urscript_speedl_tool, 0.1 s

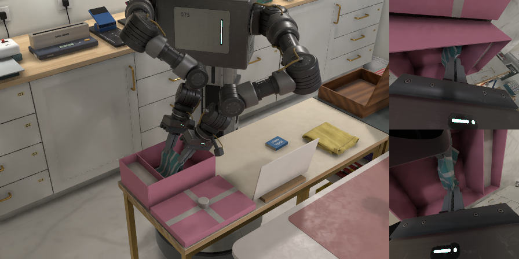R -101 949 1366, -35 89 -29, -72 -45 -53, 3. L -50 943 1301, -56 83 5, -72 -45 -52, 3. Base. Camera 1053, 0 54 84, 100 1 0

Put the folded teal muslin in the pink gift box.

speedl(in_tool([0.002, -0.053, 0.003, 0.16, -0.03, -0.01]), a=5) # right
rq_move(245) # right
speedl(in_tool([0.000, -0.053, 0.001, 0.15, -0.03, -0.08]), a=5) # left
rq_move(244) # left
set_base([0.000, 0.000, 0.00])
